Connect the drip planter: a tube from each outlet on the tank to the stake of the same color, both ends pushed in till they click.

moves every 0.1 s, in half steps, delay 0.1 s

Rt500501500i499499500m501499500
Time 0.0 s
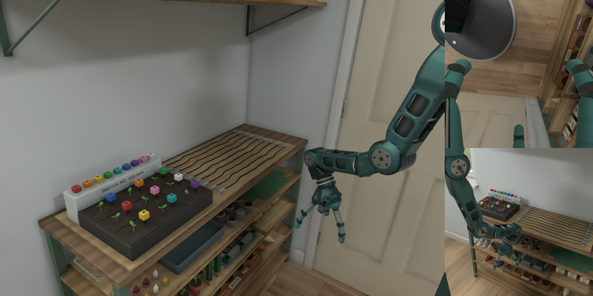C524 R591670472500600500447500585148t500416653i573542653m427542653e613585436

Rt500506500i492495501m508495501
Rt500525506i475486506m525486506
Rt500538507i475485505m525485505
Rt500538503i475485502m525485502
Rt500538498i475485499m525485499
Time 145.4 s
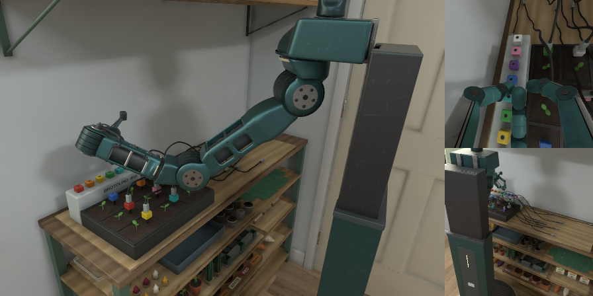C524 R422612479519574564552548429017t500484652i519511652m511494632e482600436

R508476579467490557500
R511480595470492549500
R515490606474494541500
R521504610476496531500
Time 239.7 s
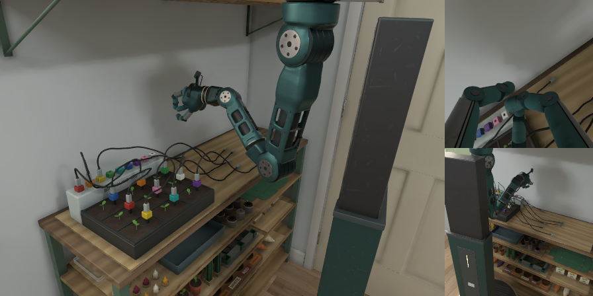C524 R461587530444557559571570500017t500484652i489494632m481511652e541602453

R557546576511518469500
R556550574509516468500
R553556571505514465500
R550560570503510464500
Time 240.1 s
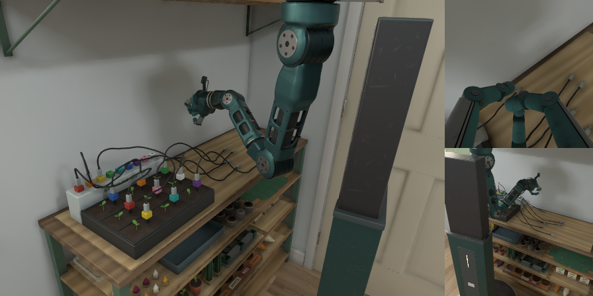C524 R476598549468562572586551495017t500484652i489494632m481511652e540602457

R550564568500508463500
R549568567500506463500
R547570563498504462500
R546574559492502460500
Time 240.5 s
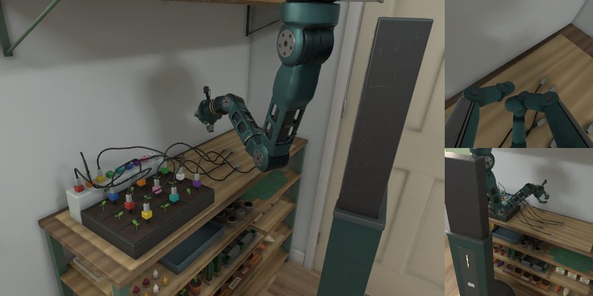C524 R487611564489566574596527490017t500484652i489494632m481511652e538600464

R542578556490498459500
R538580556488494460500
R536582552482492460500
R535582548477490460500
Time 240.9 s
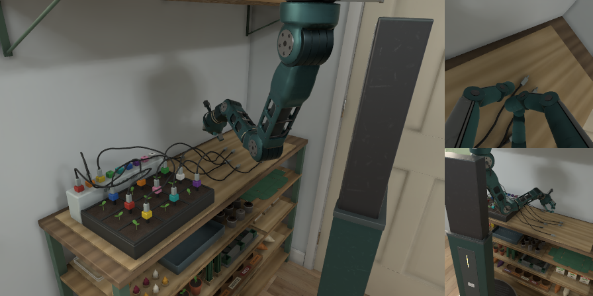C524 R496626575507570571599500490017t500484652i489494632m481511652e535596475

R528570538479488465500
R520552527482490473500
R509528511488494486500
R503508503
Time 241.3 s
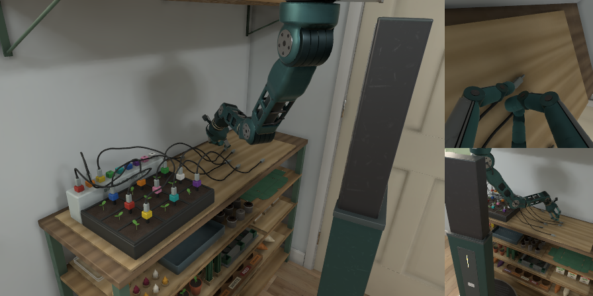C524 R504643585524576560595470500017t500484652i489494632m481511652e531588489

hold
R499500498
R499502503499500498500
R505504517496500491500
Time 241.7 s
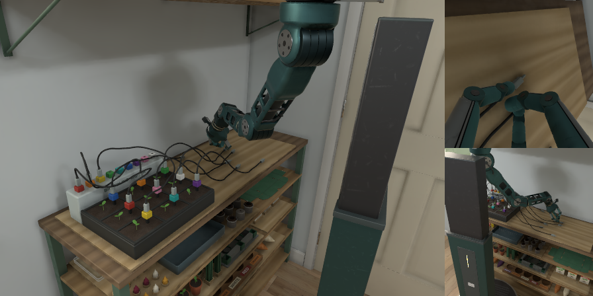C524 R504644586525577559595468502017t500484652i489494632m481511652e530587491

R508506531495500483500
R506512526497498486500
R502520510497498493500
R502524499
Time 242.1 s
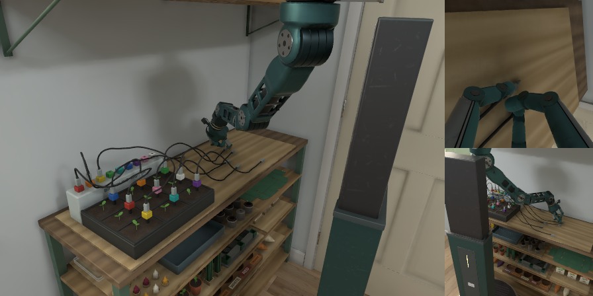C524 R505646590531576557592461503017t500484652i489494632m481511652e527580498

R499522498
R499514498
R502508499m498501501
Rt500498502
